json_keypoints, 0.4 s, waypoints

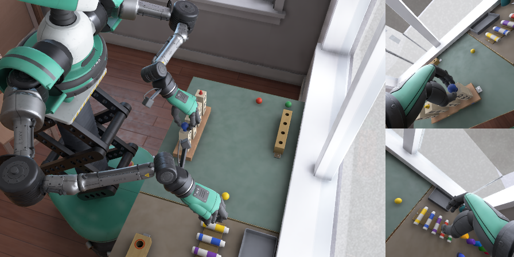R 601 -327 192, 0 0 -100, 100 1 0, 41, tips 16 19 124, 24 75 125, 6 75 125, -10 41 66, -21 39 59. L 436 -19 152, 0 0 -100, -100 0 0, 18, tips 15 -29 124, 24 -62 126, 7 -61 125, -10 -42 59, -21 -41 54. Base. Camera 708 -805 1157, -19 60 -78, 95 31 1
{"right": {"points": [600.9, -327.3, 312.3, 570.4, -327.6, 192.3, 631.7, -327.1, 192.4], "thumb": [15.5, 18.6, 124.4], "index": [24.0, 74.6, 125.3], "middle": [5.9, 75.3, 125.4], "ring": [-10.0, 40.6, 65.9], "little": [-21.1, 39.1, 59.2]}, "left": {"points": [435.4, -18.8, 271.6, 416.7, -18.5, 151.5, 454.4, -18.6, 151.6], "thumb": [15.4, -28.9, 124.5], "index": [23.6, -62.0, 126.2], "middle": [6.6, -61.2, 125.0], "ring": [-9.8, -41.6, 59.3], "little": [-21.1, -40.8, 53.6]}, "base": [0.0, 0.0, 0.000]}

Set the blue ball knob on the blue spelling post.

{"right": {"points": [600.9, -327.1, 312.4, 570.2, -327.5, 192.4, 631.8, -326.9, 192.5], "thumb": [15.6, 18.8, 124.4], "index": [24.0, 74.7, 125.2], "ring": [-10.0, 40.6, 66.0], "little": [-20.9, 39.2, 59.1]}, "left": {"points": [435.6, -19.1, 266.1, 424.1, -18.8, 146.1, 447.4, -18.8, 146.2], "thumb": [17.0, -35.6, 123.6], "index": [22.6, -55.9, 124.6], "middle": [6.5, -60.2, 124.8], "ring": [-9.9, -41.8, 60.0], "little": [-20.7, -41.0, 53.5]}}
